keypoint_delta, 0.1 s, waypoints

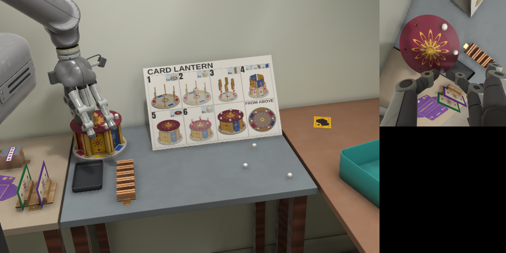R -328 557 1148, 3 100 -4, 64 -5 -77, 15, tips 0 -21 176, 30 108 170, 0 17 178, -30 103 172. Camera 688, -3 46 89, 100 6 0

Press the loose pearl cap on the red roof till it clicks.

R499497501499501502505499495t500499500i500507495m500502500r500515490
